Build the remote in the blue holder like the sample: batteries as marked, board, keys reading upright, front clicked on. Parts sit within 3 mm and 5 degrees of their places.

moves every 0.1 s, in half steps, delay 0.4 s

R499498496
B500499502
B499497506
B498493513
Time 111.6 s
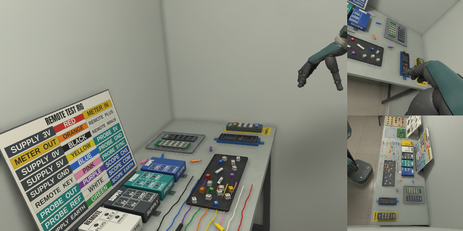C519 R612559470499600500430499571096t515488623i521606624m504606625r487607622l472604602e708528434

B496489521
B495485528
B494482535
B494478541
B493475548
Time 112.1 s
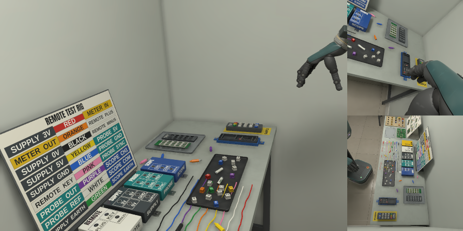C519 R610559469499600500429499570096t515488623i521606624m504606625r487607622l472604602e708528436

R499500498 B492471553
B491469559
B491466564
B490463570
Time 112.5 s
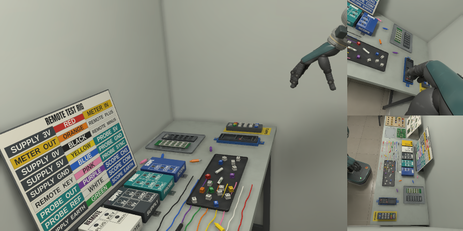C519 R605559471499600500423499563096t515488623i521606624m504606625r487607622l472604602e705529446

B490461574
B489459578
B489457581
B489455585
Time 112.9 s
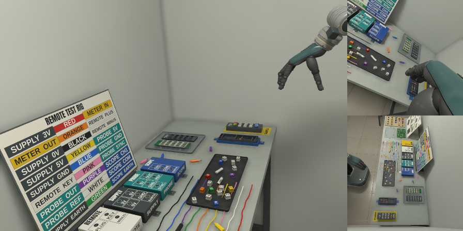C519 R596559472499600500414499550096t515488623i521606624m504606625r487607622l472604602e698529463

B489453587
B488452589
B488451591
B488451592
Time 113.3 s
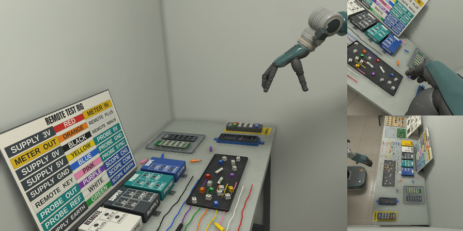C519 R583559470499600500405499531096t515488623i521606624m504606625r487607622l472604602e685529483

B488451593
B488451592
B488451592
B488452590
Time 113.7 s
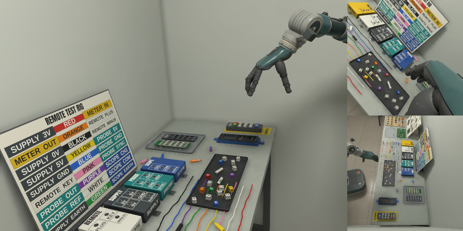C519 R569559465499600499400499507096t515488623i521606624m504606625r487607622l472604602e665529503

B488453589
B489454587
B489455584
B489457581
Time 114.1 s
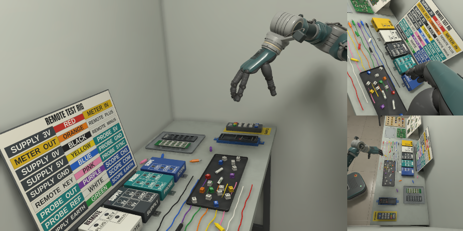C519 R557559457500600499402499481096t515488623i521606624m504606625r487607622l472604602e639528518

B489460577
B490462572
B490464567
B491467562
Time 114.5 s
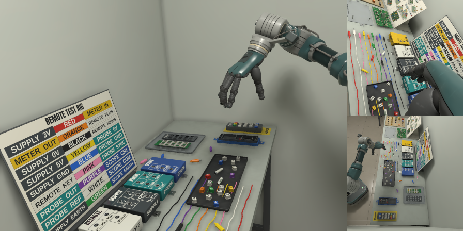C519 R547559446500600499409499458096t515488623i521606624m504606625r487607622l472604602e612528525

B492470558
B492473552
B493476546
B494480539
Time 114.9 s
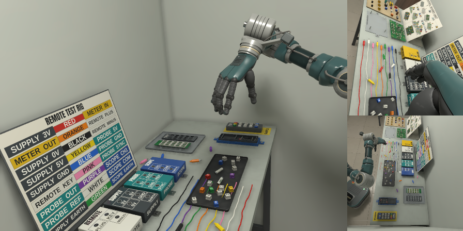C519 R541559435500600499420500440096t515488623i521606624m504606625r487607622l472604602e589528526

B495483532
B495487525
B496490518
B498494511
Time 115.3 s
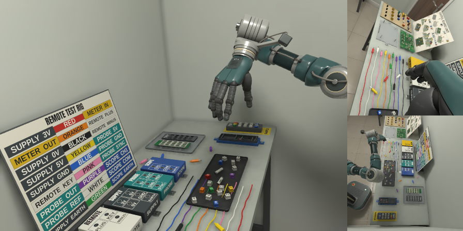C519 R538559426500600499430500429096t515488623i521606624m504606625r487607622l472604602e572528523

hold
hold
hold
hold
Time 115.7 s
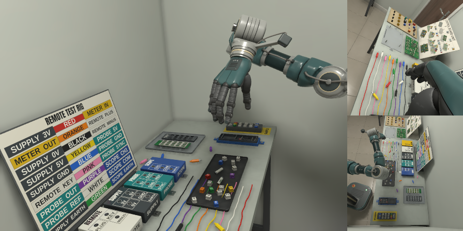C519 R537559422500600499435500424096t515488623i521606624m504606625r487607622l472604602e564528521

hold
hold
R502498499
R500498497500500503500
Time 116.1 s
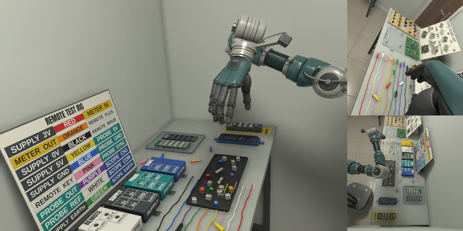C519 R537559422500600499436500423096t515488623i521606624m504606625r487607622l472604602e563528521

R496496495498498504500
R493496493496496508500
R486494491494496509500
R482494488494496512500
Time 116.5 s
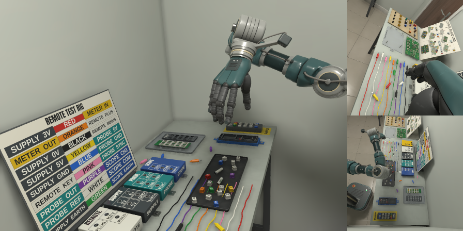C519 R537559422500600499436499423096t515488623i521606624m504606625r487607622l472604602e563528521

R478492486493496515500
R476490483493494517500e497510502
R473488483491492521500e498512504
R469486481489492523500e497514502
